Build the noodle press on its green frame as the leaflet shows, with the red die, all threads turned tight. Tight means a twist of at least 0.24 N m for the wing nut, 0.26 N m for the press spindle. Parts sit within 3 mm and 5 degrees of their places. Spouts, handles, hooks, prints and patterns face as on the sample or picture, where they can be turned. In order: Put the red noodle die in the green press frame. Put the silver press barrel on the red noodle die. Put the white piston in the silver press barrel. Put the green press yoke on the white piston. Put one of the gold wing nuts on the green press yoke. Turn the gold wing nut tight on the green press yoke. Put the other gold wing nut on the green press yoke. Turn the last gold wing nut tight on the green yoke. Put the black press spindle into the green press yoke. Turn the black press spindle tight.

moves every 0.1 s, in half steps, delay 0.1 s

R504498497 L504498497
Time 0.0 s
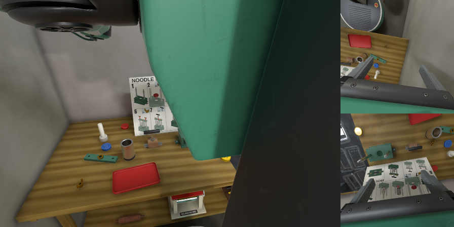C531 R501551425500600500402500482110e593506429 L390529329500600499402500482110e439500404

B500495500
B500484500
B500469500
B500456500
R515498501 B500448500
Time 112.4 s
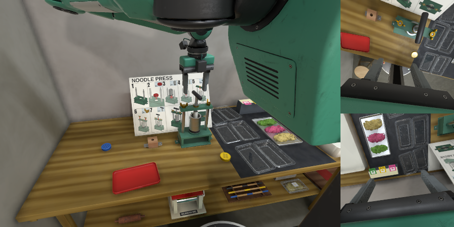C531 R610551465500600500402500482110e690500417 L520561397500600499596500529066e433481383

hold
hold
hold
hold
hold
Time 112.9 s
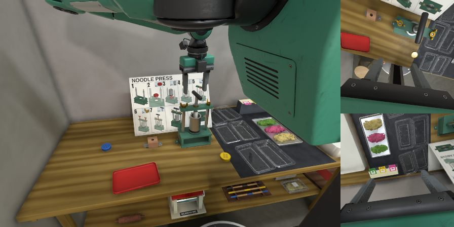C531 R610551465500600500402500482110e690500417 L520561397500600499596500529066e433481383

done
